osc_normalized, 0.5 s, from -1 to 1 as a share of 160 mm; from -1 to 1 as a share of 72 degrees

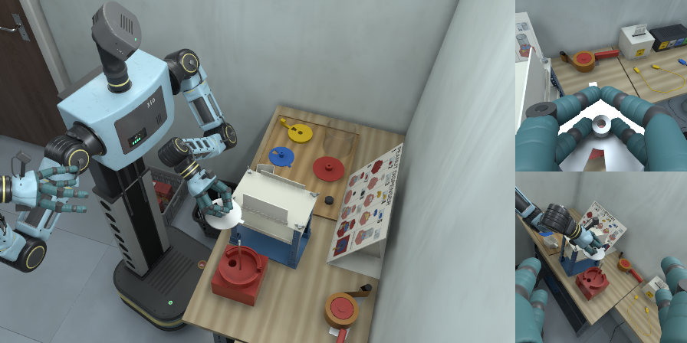R 248 -333 622, 51 75 -41, 85 -41 33, 112, tips 19 -66 131, 19 66 131, -19 66 131, -19 -66 131. L 455 -51 371, 82 -3 -57, -4 -100 0, 0, tips 19 6 130, 19 -7 130, -19 -15 131, -19 16 131. Base. Camera 938 -624 1480, -34 52 -78, 83 56 2

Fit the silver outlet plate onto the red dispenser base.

[-0.003, -0.001, 0.000, 0.000, 0.000, 0.000, -1.00, 0.000, 0.000, 0.000, 0.000, 0.000, 0.000, 0.000, 0.000, 0.000, 0.000, 0.000, 0.000, -0.159, -0.124, -0.234, 0.008, -0.010, 0.074, 1.00, 0.000, 0.000, 0.000, 0.000, 0.000, 0.000, 0.000, 0.000, 0.000, 0.000, 0.000, 0.000, 0.000, 0.000, 0.000]
